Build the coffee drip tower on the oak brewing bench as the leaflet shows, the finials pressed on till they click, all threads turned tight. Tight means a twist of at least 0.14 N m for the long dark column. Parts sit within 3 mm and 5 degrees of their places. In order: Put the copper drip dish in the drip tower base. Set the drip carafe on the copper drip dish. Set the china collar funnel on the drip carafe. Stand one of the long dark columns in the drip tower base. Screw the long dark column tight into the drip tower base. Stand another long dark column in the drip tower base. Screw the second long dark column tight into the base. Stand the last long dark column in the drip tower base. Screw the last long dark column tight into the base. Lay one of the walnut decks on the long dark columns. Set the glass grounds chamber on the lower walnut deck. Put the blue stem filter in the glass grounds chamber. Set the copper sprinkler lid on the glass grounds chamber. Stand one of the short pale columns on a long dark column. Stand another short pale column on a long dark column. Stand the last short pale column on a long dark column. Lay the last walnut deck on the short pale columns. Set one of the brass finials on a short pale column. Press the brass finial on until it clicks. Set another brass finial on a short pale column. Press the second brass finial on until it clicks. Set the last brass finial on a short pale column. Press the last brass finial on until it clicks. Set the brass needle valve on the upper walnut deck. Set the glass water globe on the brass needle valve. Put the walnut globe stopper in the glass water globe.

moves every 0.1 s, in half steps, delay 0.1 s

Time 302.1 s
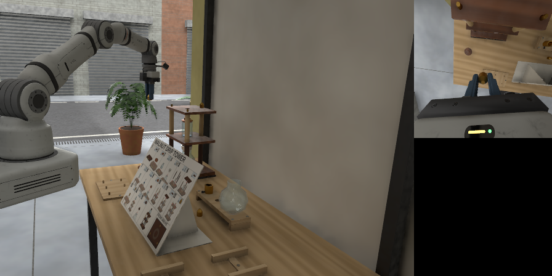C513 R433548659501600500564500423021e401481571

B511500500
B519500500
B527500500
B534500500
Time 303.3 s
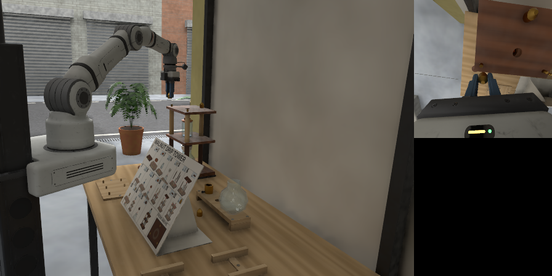C513 R456548690500600500564500423021e424481602

B513500501
hold
hold
hold
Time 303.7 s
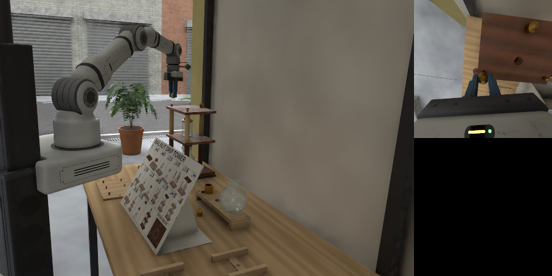C513 R458548692501600500564500423021e426481605

hold
R502510501 B500500500
R503518499
R504522500
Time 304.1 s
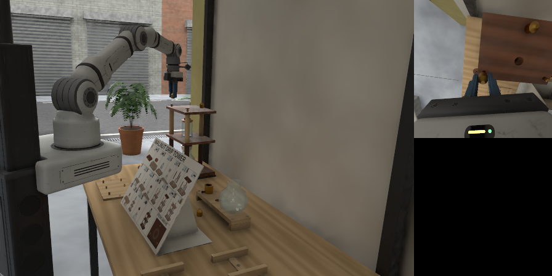C513 R458550693501600500564500423021e426482605

R504520500
hold
R502504501
hold
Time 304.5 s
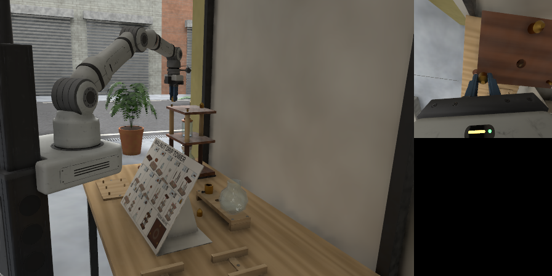C513 R459552693501600500564500423021e426483606

hold
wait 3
R498500496
R496504495
R494506494
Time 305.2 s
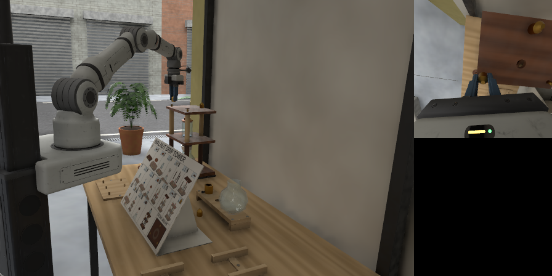C513 R459552693501600500564500423021e426483606

R493506493
R493506493
R493506493
R494506494
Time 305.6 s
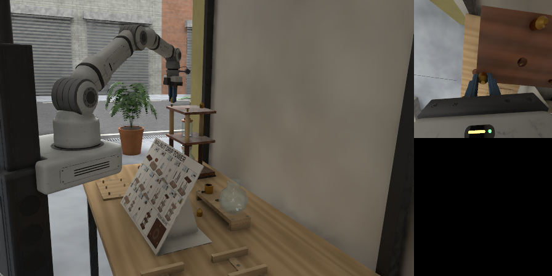C513 R457554691501600500564500423021e425480605

R498508496
R499510497
R498510499
R498510499
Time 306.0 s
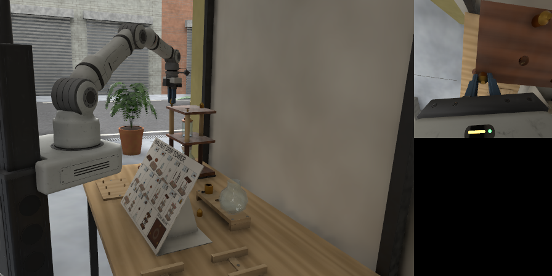C513 R457556691501600500564500423021e425480604

R498510499
R500512500
R500512500
R500508500
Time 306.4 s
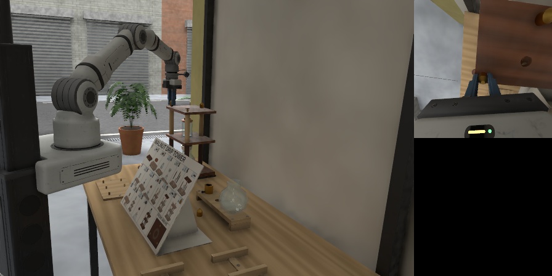C513 R457558691501600500564500423021e425481605

R500500500
hold
hold
hold
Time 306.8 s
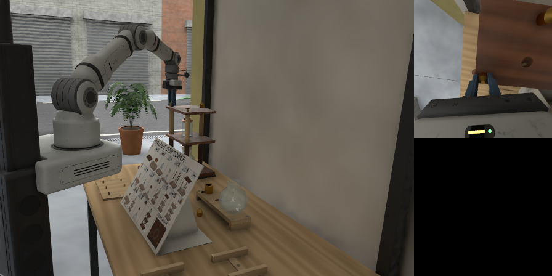C513 R457558691501600500564500423021e425481605

hold
hold
R501500498500500500510
R501500498500500500505
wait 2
R498496499
R498482499
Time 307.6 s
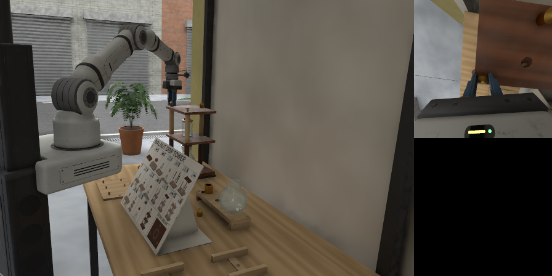C513 R457559691500600500564500423026e425481605

R500468500
R500466500
R500472500
R500484500
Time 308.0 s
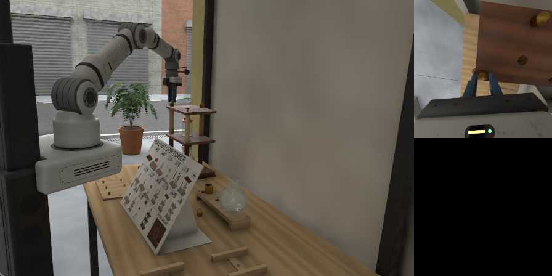C513 R457553690501600500564500423026e425479604

hold
hold
R500498500500500500474
hold
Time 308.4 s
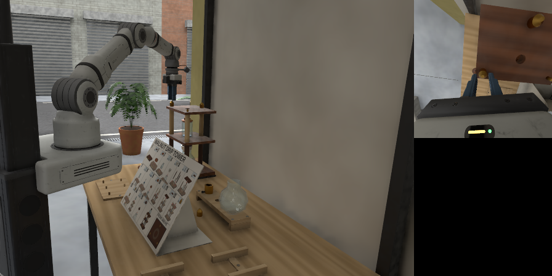C513 R457552690501600500564500423024e425479604

hold
hold
hold
hold
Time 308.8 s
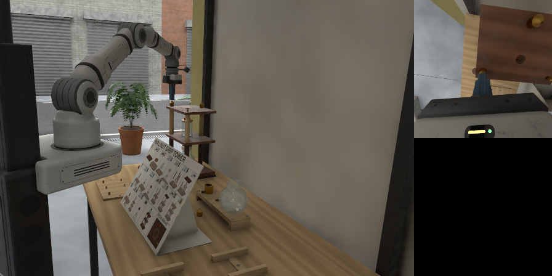C513 R457552691501600500564500423000e425479604

R498504499
R500510500
R500514500
R500514500
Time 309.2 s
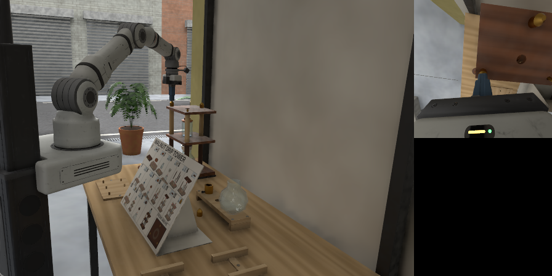C513 R457552691501600501564500423000e425479604

R500518500
R500520500
R500522500
hold
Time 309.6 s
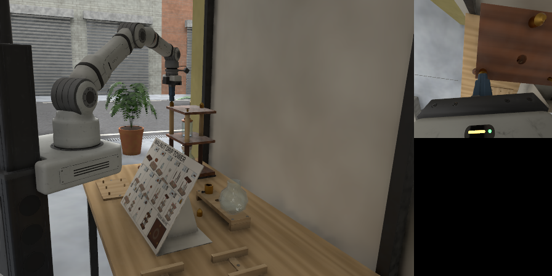C513 R457553690501600501564500423000e425479604

R500512500
R502498501
R502492501
R500490500
hold
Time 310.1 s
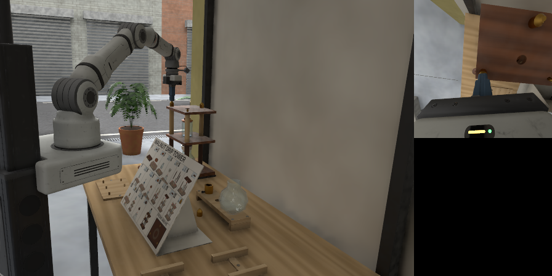C513 R457552691501600500564500423000e425479604

hold
hold
R501482498
R503462495
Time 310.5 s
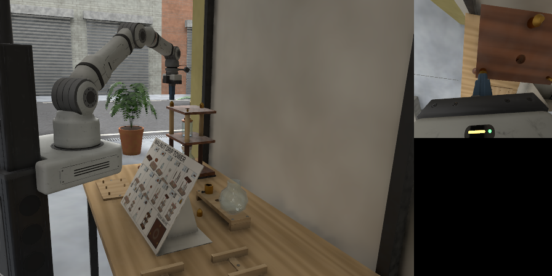C513 R457552691501600500564500423000e425479604

R514438478500504500500
R526430458500508500500
R541448431500512500500
R550478411500514500540
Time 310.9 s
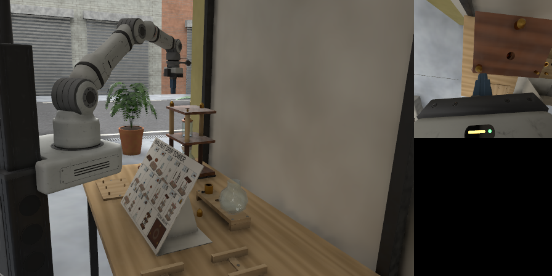C513 R459541686501600500562500422000e425474600

R553508403500516500540
R551524402500518500540
R547532402500520500535
R545532401500522500500
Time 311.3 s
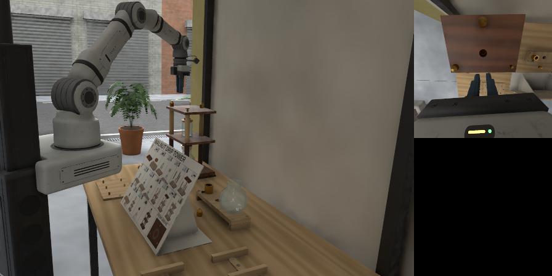C513 R471542665501600501551500414023e429459584

R545532398498522499500
R543532400498522499500
R541532400500522500500
R539534399500524500500
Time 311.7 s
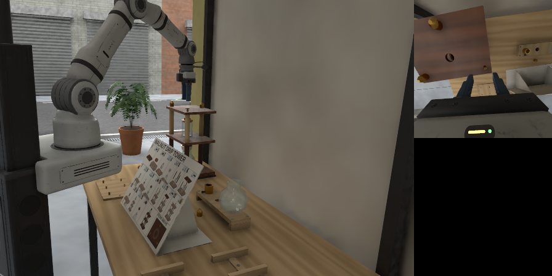C513 R479548647501600501539500408044e431454576

R535542399499524502500
R530552406497522501500
R526564413498520499500
R526572417498518499500
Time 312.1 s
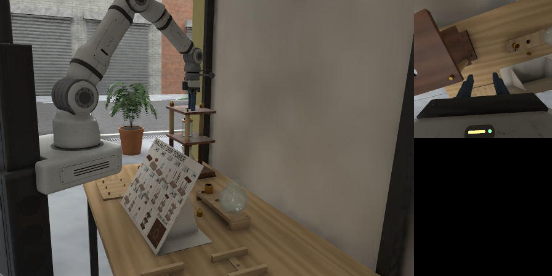C513 R487558625500600500522500402044e435450566

R522576419500518500500
R522578419500518500500
R519578420500518500500
R517576419498518499500
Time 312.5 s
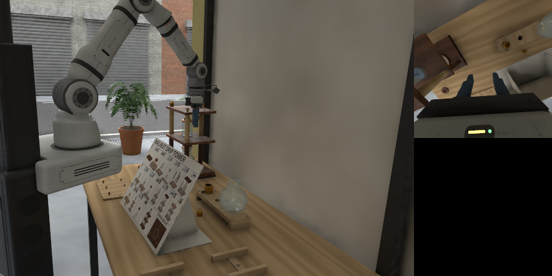C513 R491572610500600501511501401044e440451564

R516576418498518499500
R515578420500518500500
R513578419500516500500
R513576419500516500500
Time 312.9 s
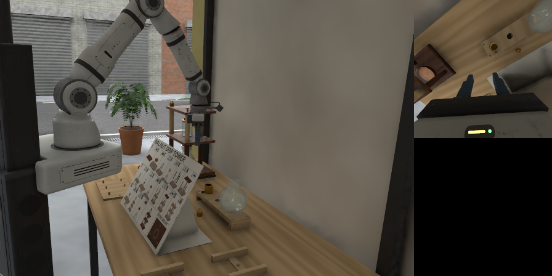C513 R495590592500600500496500400044e451457560

R511576418500516500500
R510576419500516500500
R509578418498514499500
R507576417499514497500
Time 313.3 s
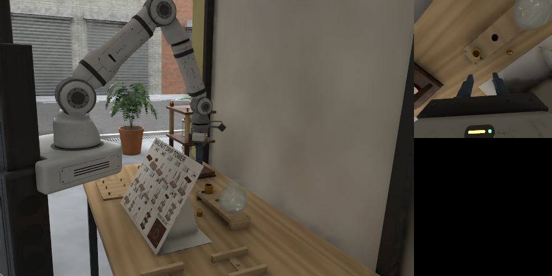C513 R497606575500600501485501401044e463465556

R505576416501514498500
R506576419500514500500
R504572425498512499500
R502562436498510499500
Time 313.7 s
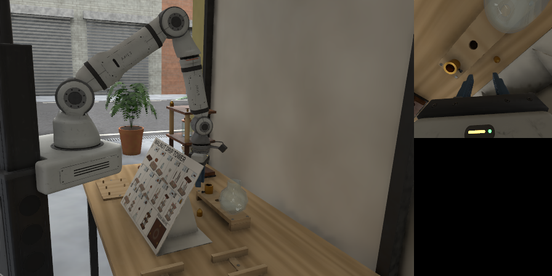C513 R498620560500600501477501403044e472473550

R500546451
R501530468500504500500
R501516484
hold
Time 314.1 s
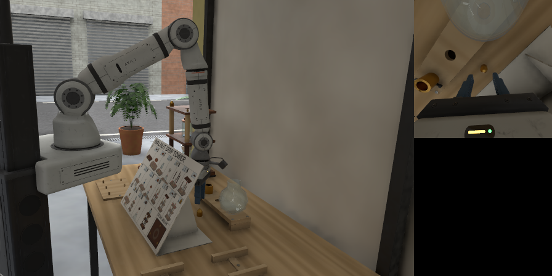C513 R499631549500600500471500404044e480482544

hold
hold
hold
hold
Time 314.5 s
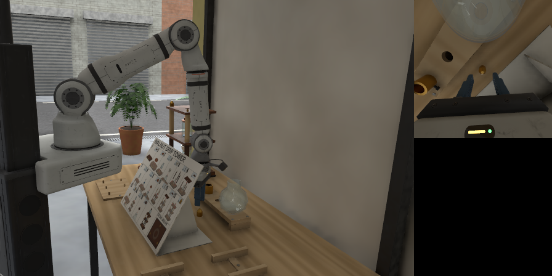C513 R499631548501600500471500404044e480482544

hold
R502510501
R502524501
R502542501
R502552501
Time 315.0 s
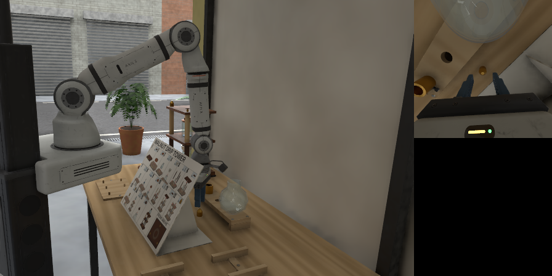C513 R499634549501600500471500404044e482486545

R499548502
R500534500
R498516499
R500506500
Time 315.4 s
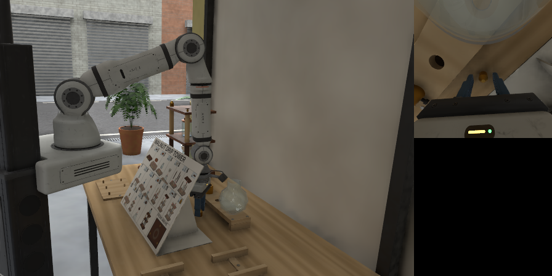C513 R499643549500600500471500404044e485492545

hold
R500500500500500500468
hold
hold
hold
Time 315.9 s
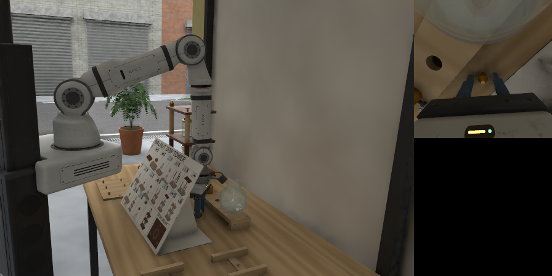C513 R499644549500600500471500404039e486493545

hold
hold
hold
hold
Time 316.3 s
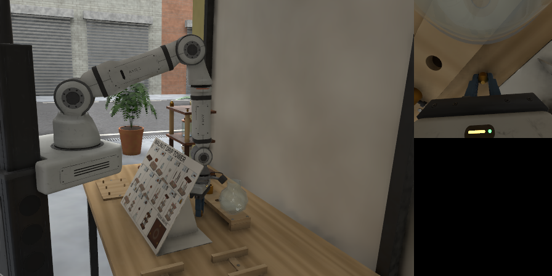C513 R499644549500600500471500404021e486493545

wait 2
R501482503
R500460507
R497436524500496500500
R490424543500492500500
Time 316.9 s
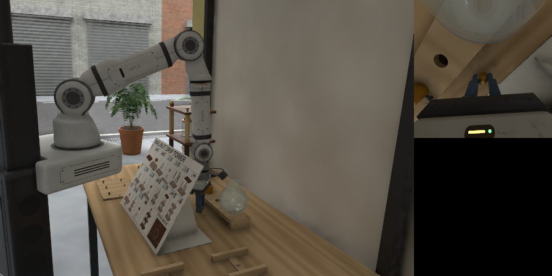C513 R499638550501600500471500404021e484489546

R490416562500490500500
R487416570500488500500
R488416573500486500500
R487416574499486502500
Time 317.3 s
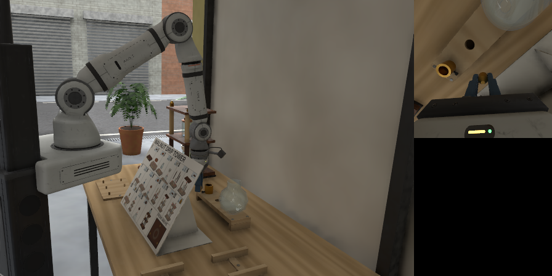C513 R497621563501600500479500402021e474475552

R487416574501484503500
R487416574502484501500
R487416574500484500500
R488416575500482500500
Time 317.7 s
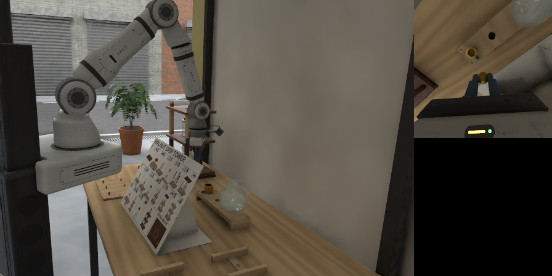C513 R494604578501600500490500401021e460463558

R490416574500482500500
R488416573502482501500
R488416573500482500500
R487416574500482500500
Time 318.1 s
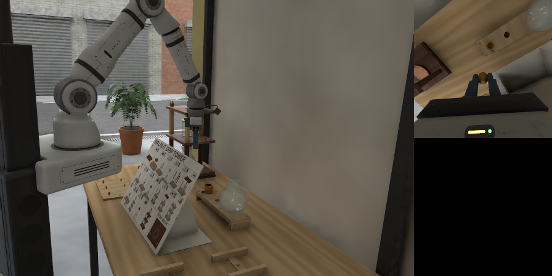C513 R491584595501600500504500400021e445453561

R489416575500482500500
R490416574502482501500
R490416574502482501500
R487416574500482500500
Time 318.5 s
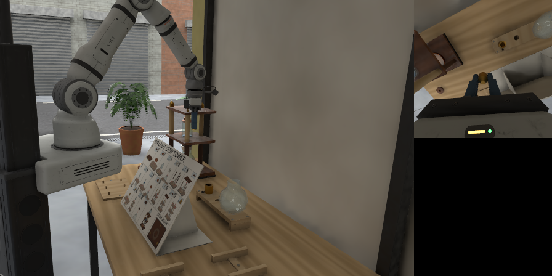C513 R489567610501600500517500401021e436449562

R487416574500482500500
R487418574500482500500
R489418575500484500500
R486424579499484502500
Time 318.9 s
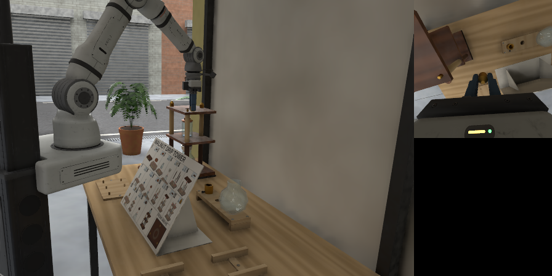C513 R487552624501600500528500404021e432447563

R486448590500482500500
R485480596502482501500
R486518588502484501500
R489542571500488500500
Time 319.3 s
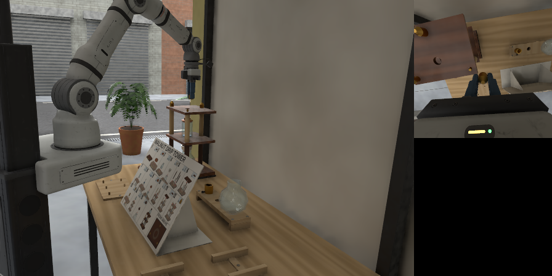C513 R483543642500600500540500408021e431451571

R494548543500492500500
R496538521
R499520506
hold
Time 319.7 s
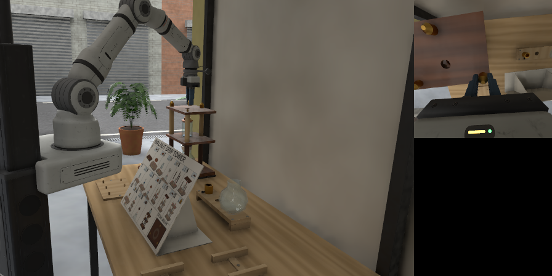C513 R482552650500600500544500410021e434457579

hold
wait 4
R498500499
R495504497
R492506497
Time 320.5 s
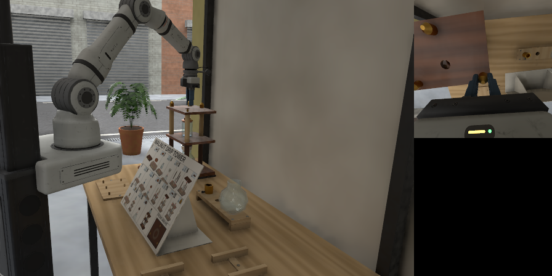C513 R482552650500600500544500410021e434458579

R490506496
R492506495
R493506493
R493506496
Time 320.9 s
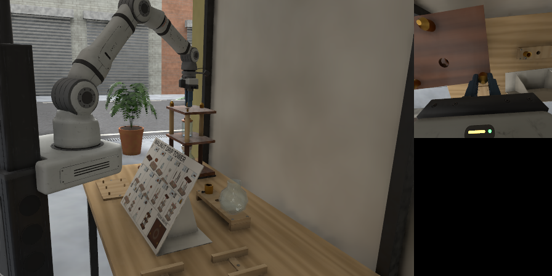C513 R481554649500600500544500410021e433457579

R495508497
R498510499
R500512500
R500510500
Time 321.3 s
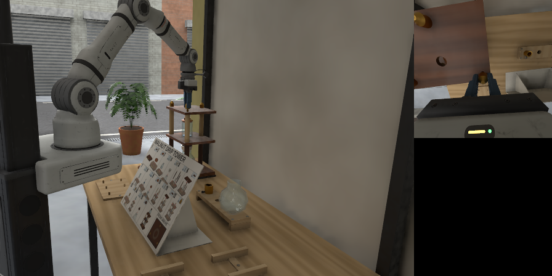C513 R480556649500600500544500410021e433457579

R500510500
R500510500
R501512498
R501508498
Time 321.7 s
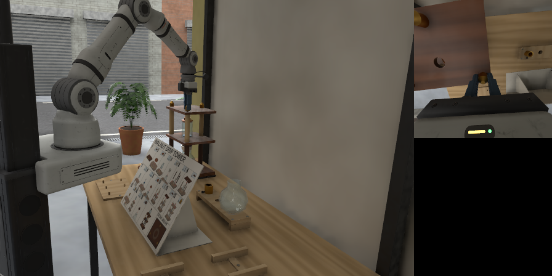C513 R480558649500600500544500410021e433458580

R498504499
R500500500
hold
R500500500
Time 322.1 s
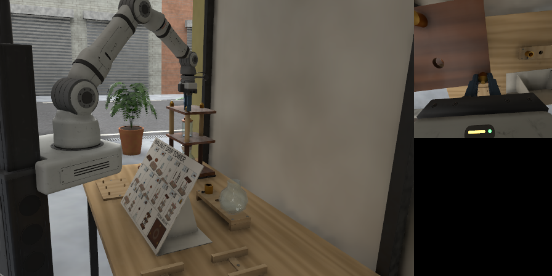C513 R480559649500600500544500410021e433458580

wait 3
R498500499500500500510
R498500499500500500505
hold
hold
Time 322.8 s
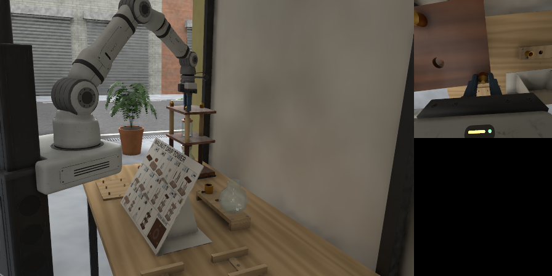C513 R480559649500600500544500410026e433458580

R500490500
R500476500
R500466500
R500466500
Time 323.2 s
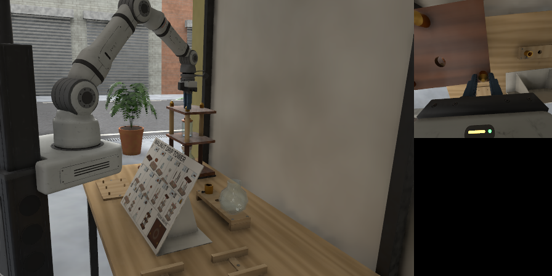C513 R480556649500600500544500410026e433457579

R501476498
hold
hold
R500500500500500500474
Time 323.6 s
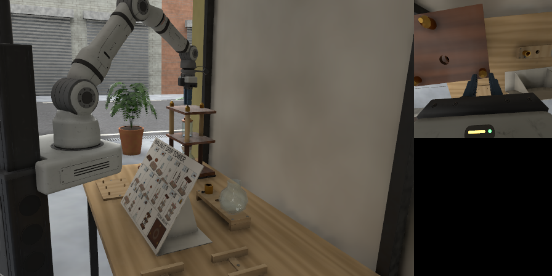C513 R480552649500600500544500410026e432456578

hold
hold
hold
hold
hold
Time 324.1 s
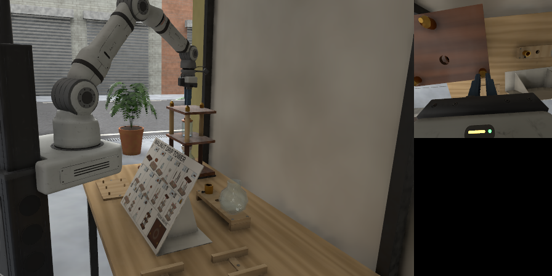C513 R480552649500600500544500410007e432456578

R500500500
R500506500
R500512500
R500516500
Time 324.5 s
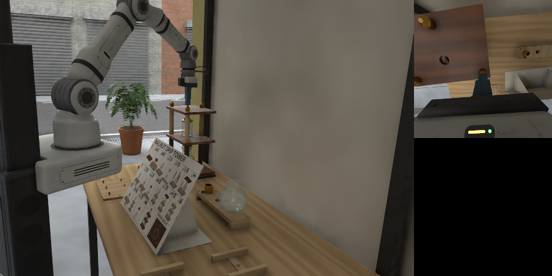C513 R480552649501600500544500410000e432456578

R500516500
R500520500
R500522500
hold
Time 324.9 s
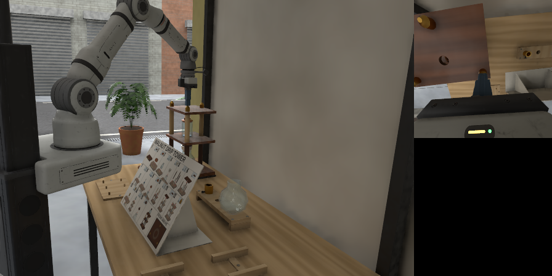C513 R480553649501600501544500410000e432456578

hold
R500506500
R500494500
R500492500
hold
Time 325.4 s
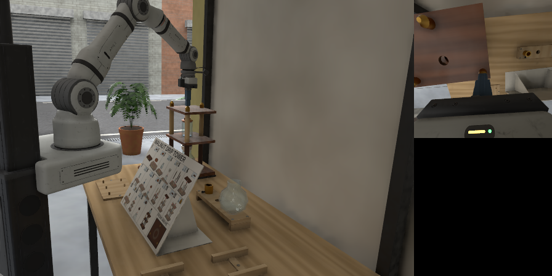C513 R480552649500600500544500410000e432456578

hold
hold
R500480500
R501460494
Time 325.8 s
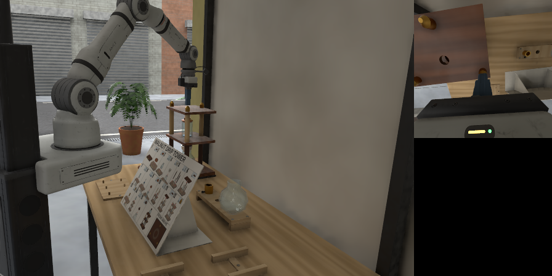C513 R480552649500600500544500410000e432456578

R510436473
R522430450
R533452424
R538488408500500500540
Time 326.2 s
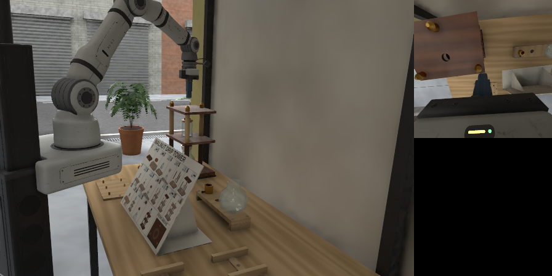C513 R482541644501600500544500410000e430451572

R536534412500500500540
R532568426500500500540
R528590435500500500540
R525596440498500499539
